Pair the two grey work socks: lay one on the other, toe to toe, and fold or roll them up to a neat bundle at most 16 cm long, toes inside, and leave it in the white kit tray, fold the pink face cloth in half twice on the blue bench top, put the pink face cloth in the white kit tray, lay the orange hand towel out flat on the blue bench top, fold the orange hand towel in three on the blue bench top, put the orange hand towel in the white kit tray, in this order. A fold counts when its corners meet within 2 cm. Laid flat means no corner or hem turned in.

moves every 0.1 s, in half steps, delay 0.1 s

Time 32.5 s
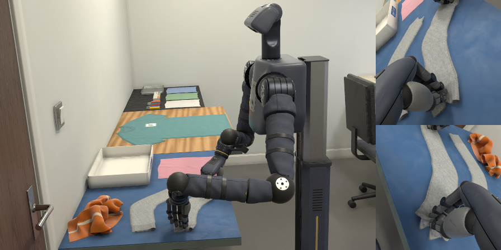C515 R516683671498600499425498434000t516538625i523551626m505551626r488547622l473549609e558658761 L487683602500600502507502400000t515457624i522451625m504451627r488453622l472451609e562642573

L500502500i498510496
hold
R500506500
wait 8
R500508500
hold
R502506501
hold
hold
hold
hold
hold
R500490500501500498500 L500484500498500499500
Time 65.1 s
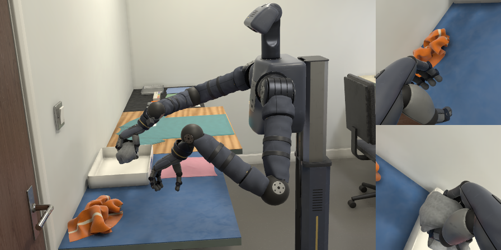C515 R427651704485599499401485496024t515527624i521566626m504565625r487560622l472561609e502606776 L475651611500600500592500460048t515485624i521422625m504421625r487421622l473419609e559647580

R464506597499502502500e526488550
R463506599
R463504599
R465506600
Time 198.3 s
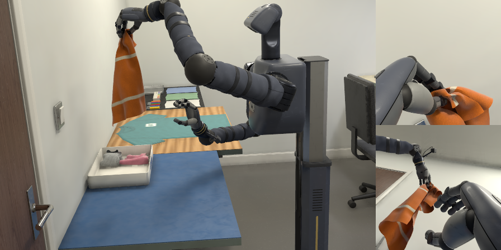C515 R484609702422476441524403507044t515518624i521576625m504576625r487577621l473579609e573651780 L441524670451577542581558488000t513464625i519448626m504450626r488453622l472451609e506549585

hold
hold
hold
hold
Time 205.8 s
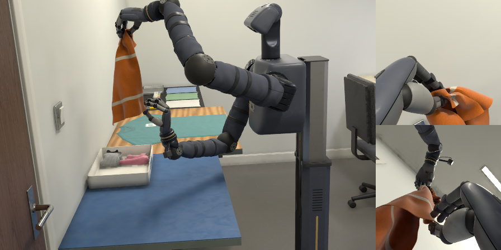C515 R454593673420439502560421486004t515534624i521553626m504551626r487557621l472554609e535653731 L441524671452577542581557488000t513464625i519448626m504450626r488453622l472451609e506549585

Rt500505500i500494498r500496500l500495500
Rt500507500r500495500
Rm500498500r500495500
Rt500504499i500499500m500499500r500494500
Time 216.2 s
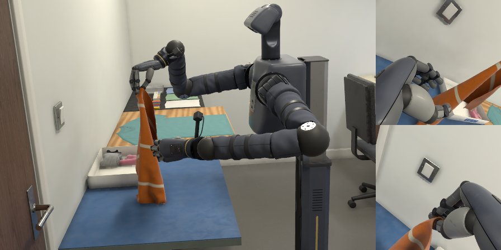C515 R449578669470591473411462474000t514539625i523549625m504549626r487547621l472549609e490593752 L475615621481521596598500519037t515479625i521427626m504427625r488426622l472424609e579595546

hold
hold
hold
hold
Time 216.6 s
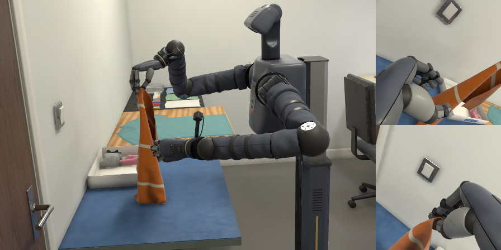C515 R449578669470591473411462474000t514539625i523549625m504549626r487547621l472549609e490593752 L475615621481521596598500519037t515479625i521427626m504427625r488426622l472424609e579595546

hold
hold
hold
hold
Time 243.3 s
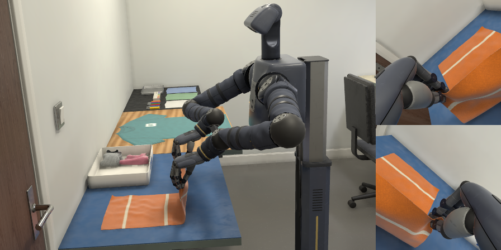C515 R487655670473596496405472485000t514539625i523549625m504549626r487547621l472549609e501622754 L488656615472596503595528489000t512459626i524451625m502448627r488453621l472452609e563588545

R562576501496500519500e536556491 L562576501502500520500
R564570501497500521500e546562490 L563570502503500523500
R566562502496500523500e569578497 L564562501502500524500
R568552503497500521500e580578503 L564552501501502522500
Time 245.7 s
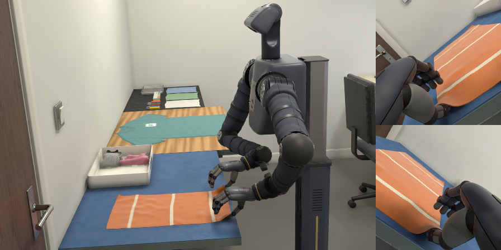C515 R520680670448585491416447487037t515521624i521573625m504572625r487572621l472574609e538653754 L521680616447585506584553490036t515478624i521427625m504428625r488427622l473425609e569603547

Rt500501500
Lt499501501
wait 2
R514494499502506501500t500492500i500508500m500508500r500508500l500508500e527514490 L515494502500492500500t499511501i500492500m500492501r500492500l500492500
R524486498502514501500e552524482 L526484503499486502500t499512500m500492500
R504470498501512503500e551520488 L505468503500488504500t500508500
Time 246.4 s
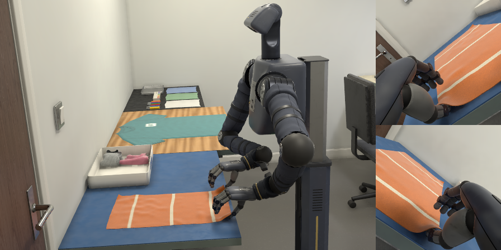C515 R522679670447585493416447489043t515518624i521576625m504576626r487577621l472579609e543656752 L523679616447585504584553494044t514483625i521424626m504424625r488423622l473421610e569604548

R471458497500508504500l500502500e535512500 L471458502500492504500t501502499
R436466499502504492500e527508505 L436466499500496493500t501499500
R410478499501500478500e508502502 L409478498499500478500
R402486498501500470500e475492495 L402484498498500468500t500499500
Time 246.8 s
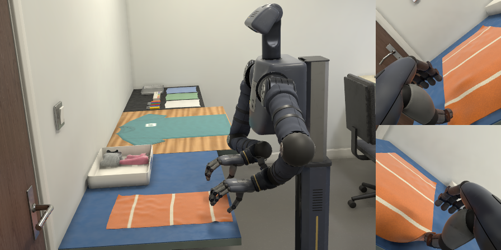C515 R513672670451587497413450493052t515514624i521580625m504580625r487581621l472583609e549658752 L514672616449586501586551498053t515488625i521420626m504419625r488419622l473417609e567599546

R402486498503500467500e452486483 L404484497500500465500
R407480497501500466500e444484477 L410480499500500465500
R416474497501500466500e434476475 L418474498499500467500
R432474497502500473500e440476476 L433474500500500472500
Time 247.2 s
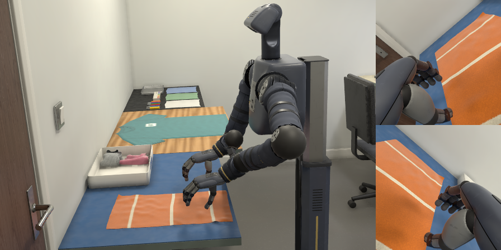C515 R493669669474597499404474493052t515514624i521580625m504580625r487581621l472583609e537654748 L494669615473596500596527497052t515487625i521420626m504419625r488419622l473417609e560596546

R452478499502500480500e459482483 L453480500500500479500
R477488500 L477488500500500488500
R493494500499500497500
hold
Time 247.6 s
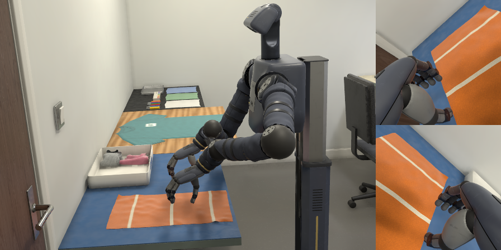C515 R485665669486599500401486492052t515514624i521580625m504580625r487581621l472583609e531651745 L486665615486599500599514497052t515487625i521420626m504419625r488419622l473417609e556596547

hold
R513520501500504496500t500499500i500501500m500501500r500501500l500501500 L512520500501496494500t500501500i500499500m500499500r500499500l500499500
R527540502500508488500 L522540501501496487500
R531550502499510486500 L527550502499496486500
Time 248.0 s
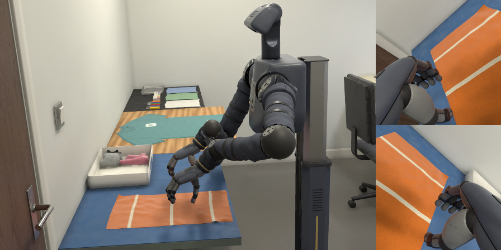C515 R487668669489599500401489494053t515513624i521581625m504581625r487581621l472583609e534653744 L488668615489599501599511498053t515487625i521420626m504419625r488419622l473417609e556598547

R529550503501508487500 L526552503499496486500
R518546501501506491500 L517546503
R506538501 L506538501500498496500
R502534501 L502534501
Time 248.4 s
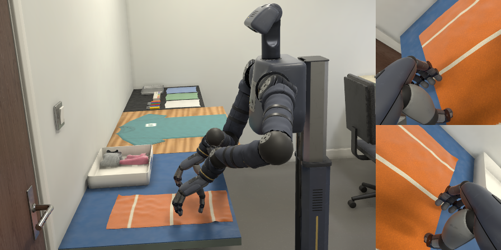C515 R492678670498600500400498500054t515513624i521581625m504581625r487582621l472584609e539655745 L493678616497600500600503500053t515487625i521419626m504419625r488418622l473416609e554602549

R502532501e504502509 L500532500
R502520501 L500520500
hold
Rt500499500
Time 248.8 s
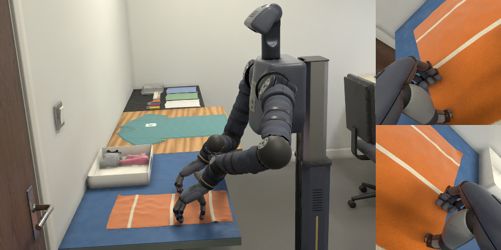C515 R492683670497600500400497500053t515513624i521581625m504581625r487582621l472584609e540656746 L493683616498600500600502501054t514488624i521419626m504419625r488418622l473416609e554604550

hold
R499504502500500500500 L501504498
Lt501500500
R500504500
R500506500
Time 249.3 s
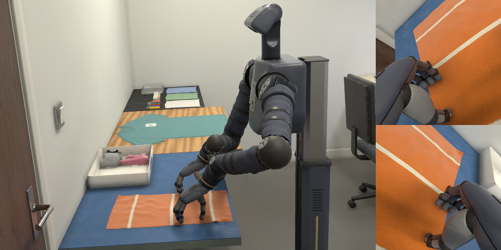C515 R492683670498600500400498500053t515513624i521581625m504581625r487582621l472584609e540656746 L493683616498600500600502501053t514487624i521419626m504418625r488418622l473416609e554604550

Rt500499501
L500506500t502501500
Rt500498501
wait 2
Rt500507500i500492501m500491500r500492500l500490500 Lt501492501i500508500m500508501r500508500l500507500
Rt500511500i500488501m500488500r500488500l500487500 L501504498t501488501i500512500m500512501r500512500l500511500
Ri500488500m500488500r500488500l500487500 Lt501488500i500512500m500512500r500512500l500510500
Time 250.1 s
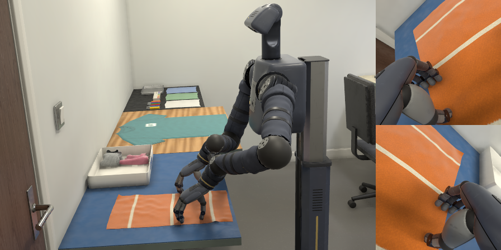C515 R493683669498600499400498500045t514515625i521575626m504574626r487576621l472576609e540656746 L493683616498600500600502501044t514484625i521425626m504424626r488425622l473422610e554604550

R499506502t501511500m500494500r500495500l500494500 Lt501489500i500506500m500506500r500505500l500509500
Rt501503499i500496499m500499499r500493500l500494500 Lt501495500i500504500m500505500r500504500l500504500
Rt501510498i500493499m500497499r500492500l500494500 Lt500496500m500503500l500503500
Rt500505499i500498500m500498500r500498500l501500500 Lt501497499i500504499m500502499r500508500l500506500
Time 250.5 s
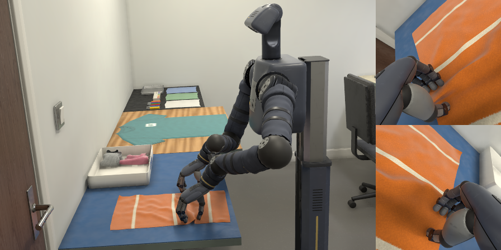C515 R493683670498600500400498500030t515523624i521567625m504568625r487566621l472567609e540656746 L493683616498600500600502501028t515476625i521433626m504432626r488432622l473430610e554604550

Rt501506499m500499500r500498500l501499500 Lt501489497i500507498m500504498r500508500l500508500
Rt501510498i500497499m500497499r500498500l500498500 Lt502484496i500509498m500505499
Rt500501500i500499500m500499500r500498500l500499500
Rt500505499i500496499m500498500r500497500l500497500
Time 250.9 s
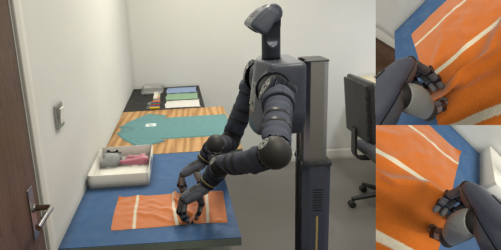C515 R493683670498600500400498500018t515532623i521563624m504565624r487563621l472565609e540656746 L493684616498600500600502501008t516462621i521441624m504437624r488440622l472438610e554605550

R499504502t501509498i500494499m500497500r500497500 L500504500t500500501r500502500l500502500
R499506502t501508498i500495499l500497500 Lt499503501i500500501r500503500l500503500
Rt500504500l500498500 L500506500t499505502
Rt499498501i500500501r500498500l500497500 Li500499501m500500501r500502500l500502500
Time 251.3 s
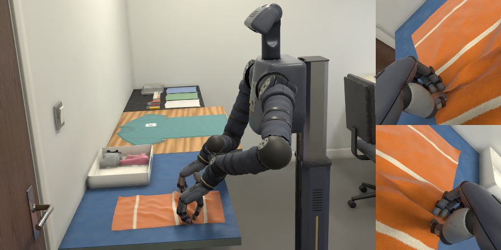C515 R492684670497600500400497500009t516537622i521559624m504563624r487560621l472562609e540656746 L492684616497600500600503501007t516463622i521443624m504439624r488442622l472441610e554605550

R500506500t499496502i500501501r500498500 Lt499504502
Rt499496502m500499501r500498500l500498500 Lt499504502r500502500l500501500
Rr500498500l500498500 Lm500500501l500501500
Rt499496501r500498500 Lr500502500l500502500
Rm500498500r500498500l500498500 L501506498i500500501m500501501
hold
R502508501t500496501 Lr500501500l500501500
Lt500503501i500501500m500501500r500502500l500502500
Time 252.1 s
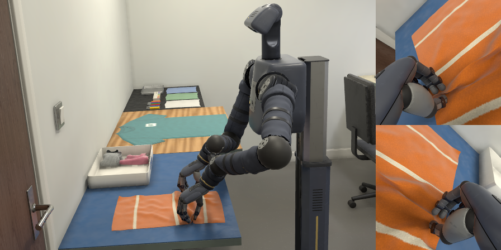C515 R492683670497600500400497500011t516535623i521559625m504561625r487556621l472558609e540656746 L492683616497600500600503501008t515464624i521442625m504440625r488446622l472444610e554605550

hold
L503506499
R502506501 Lm500501500
Lt500502501
Rt499496501
Lr500501500
Li500501500m500501500l500501500
hold
Rt500501500i500499500 Lt500498499i500503499m500502499
Rt500506498i500496499m500497499 Lt501492497i500506498m500503499r500501500
Rt501512496i500493498m500496499 Lt502486495i499509497m500505499
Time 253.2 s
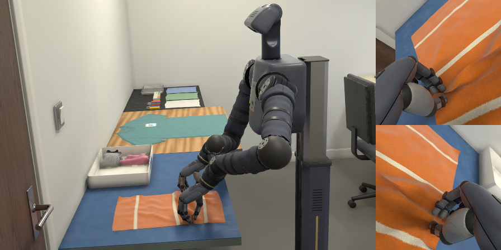C515 R492683670497600500400497500011t516535623i521559625m504561625r487556621l472558609e540656746 L492683616498600500600502501005t515463623i521444625m504442625r488448622l472446610e554605550

Rt501512496i500493498 L501504498t501486495
R499506502r500499500
Rm500498500l500499500 L501506498t501488496l500501500
Rt500508498i500495499 Li500508497r500501500
Rm500497500r500499500 Lm501504498
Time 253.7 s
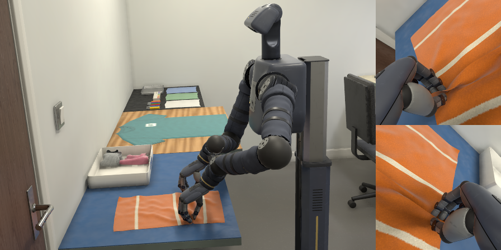C515 R492684670497600500400497500001t516541622i521555624m504557624r487555621l472557609e540656746 L493683616497600500600503501000t516460623i521445625m504444625r488449622l472447610e554605550

R500508500t500509497r500499500l500499500 Lt501487495
Ri499494498m501497499r500498500l500498500
Rt500510497i499493498 L501508498
R499506502
hold
Rm500497499r500499500l500499500
Ri500492497m500496499r500498500 L501506498
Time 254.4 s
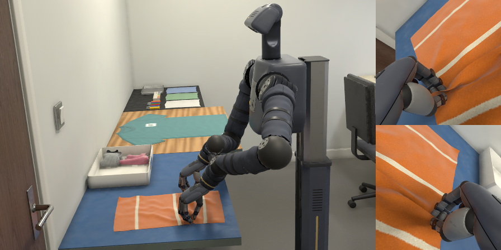C515 R492683669497600499400497500000t516541622i521555625m504556624r487552621l472554609e540656746 L493683616497600500600503501000t516460623i521445625m504444625r488449622l472447610e554605550

Rt501511496
Rl500499500
hold
R498500499500500500500
Rt500507497i499495498m500499499r500503500l500503500
R499500502502500501500t499495500i500505500m500507500r500509500l499509501
R496498502t499484502i500514501m500514501r501513500l499516501
R493496500501500503500t499481502i500516501m500514501r500516500l501516500
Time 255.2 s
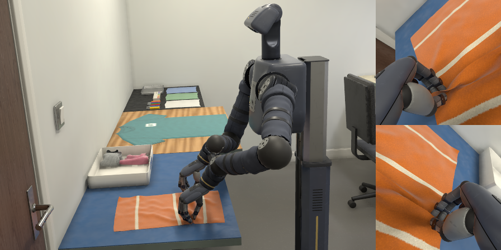C515 R492683670497600500400497500004t516540622i521557624m504559624r487557621l472559610e540656746 L493683616497600500600503501000t516460623i521445625m504444625r488449622l472447610e554605550

R491494499r500512500l501511499
R491496499501498498500i500505500r500508500l501506499
R491498499500500496500t500498500
R491500499500500496500
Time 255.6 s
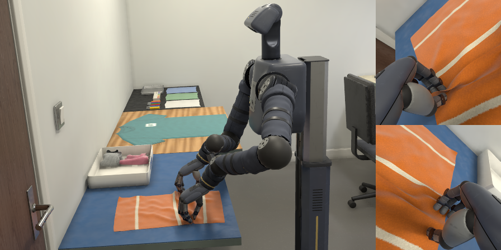C515 R490682670497600501400497499034t515522624i521571626m504571625r487571621l472573609e538655745 L493683616497600500600503501000t516460623i521445625m504444625r488449622l472447610e554605550

R491502499500500496500
R489504498499500495500
R491508499500500496500
R496510500
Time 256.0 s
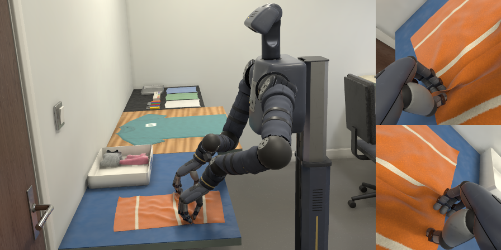C515 R489683670501600500400501499034t515522624i521571626m504571625r488572621l472573609e537655744 L492683616497600500600503501000t516460623i521445625m504444625r488449622l472447610e554605550

R500508500
hold
R500508500
Rm499501501
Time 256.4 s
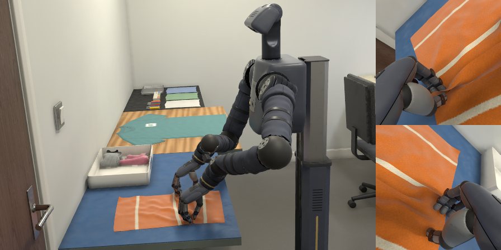C515 R488683670500600501400500499034t515522624i521571625m504571625r488572621l472573609e537655744 L493683616497600500600503501000t516460623i521445625m504444625r488449622l472447610e554605550

hold
Rm499502501
Rm500502501
Ri501502500
R502506501t500501500
Rt500501501m500503501
hold
R500506500499500497500
Ri500501501
Rt500499500i499501500m500503501r500501500l500501500
R500506500500500507500t500490500i499510500m500513501r500510500l501508500
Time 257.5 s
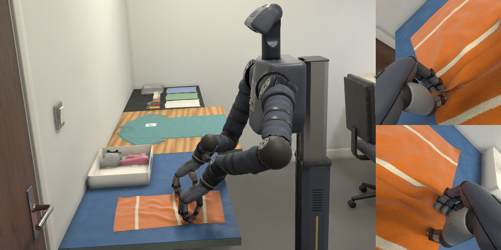C515 R488683669501600500400501499034t515523625i522572625m504571625r488572621l472573609e537655744 L493683616497600500600503501000t516460623i521445625m504444625r488449622l472447610e554605550

R502506501502500517500t500483499i499516499m500519500r500513500l500513500
R502506501502500517500t501482499i500513500m500518499
R499506502501500510500t501483499i500505500m500505499
R496508502500500504500t501488499i500499500m500497500
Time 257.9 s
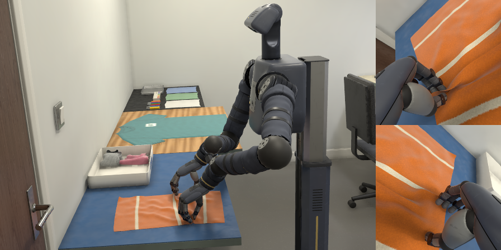C515 R488683669492600500400492499059t514513624i521585625m504588625r488583621l472585609e539655745 L493683616497600500600503501000t516460623i521445625m504444625r488449622l472447610e554605550

R495508501i500499500m500499500
R495508501t501508500i500497500r500498500l500499500
R493508500501500498500t501518500i500495500m501500500
R493508500502500497500t501525499i500492500m500497500
